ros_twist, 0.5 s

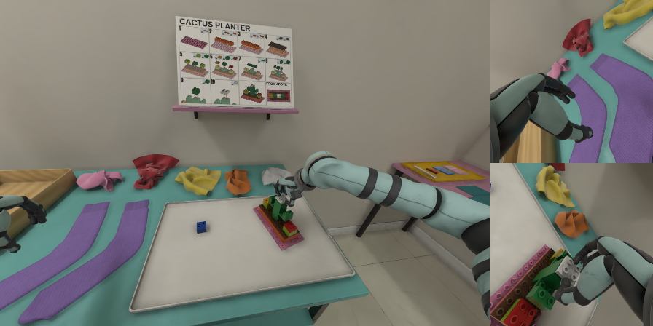R 569 -271 120, -2 -1 -100, 98 22 -2, 16, tips 14 21 90, 14 60 91, 5 38 53. L 522 336 187, 0 0 -100, -100 -8 0, 53, tips 13 -6 104, 18 -72 106, 3 -72 105. Base. Head -15 18. Camera 209 -24 502, 83 -24 -51, -25 -97 6

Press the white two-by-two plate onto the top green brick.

right_twist: {linear: {x: 0.001, y: 0.000, z: -0.018}, angular: {x: -0.02, y: 0.00, z: 0.00}}
right_gripper: {position: 0.000}
right_thumb: {thumb_x: -0.002, thumb_y: 0.004, thumb_z: -0.001}
right_index: {index_x: 0.001, index_y: -0.002, index_z: -0.001}
right_middle: {middle_x: 0.000, middle_y: 0.000, middle_z: 0.000}
left_twist: {linear: {x: -0.001, y: 0.001, z: 0.000}, angular: {x: 0.00, y: 0.00, z: 0.00}}
left_gripper: {position: 0.053}
left_thumb: {thumb_x: 0.000, thumb_y: 0.000, thumb_z: 0.000}
left_index: {index_x: 0.000, index_y: 0.000, index_z: 0.000}
left_middle: {middle_x: 0.000, middle_y: 0.000, middle_z: 0.000}
cmd_vel: {linear: {x: 0.000, y: 0.000}, angular: {z: 0.000}}
head: {pan: 0.00, tilt: 0.00}
